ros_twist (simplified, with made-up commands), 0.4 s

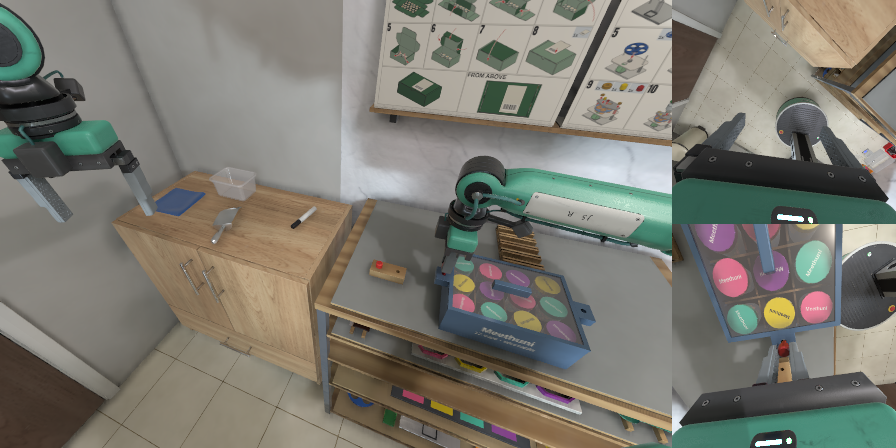R 499 -310 126, 1 0 -100, -88 47 -1, 16. L 501 284 333, 0 0 -100, 0 -100 0, 110. Base. Camera 139 -12 567, 76 -10 -64, -14 -99 0

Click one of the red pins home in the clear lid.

right_twist: {linear: {x: -0.001, y: 0.001, z: -0.024}, angular: {x: 0.00, y: 0.00, z: 0.00}}
right_gripper: {position: 0.000}
left_twist: {linear: {x: -0.001, y: 0.000, z: 0.001}, angular: {x: 0.00, y: 0.00, z: 0.00}}
left_gripper: {position: 0.110}
cmd_vel: {linear: {x: 0.000, y: 0.000}, angular: {z: 0.000}}
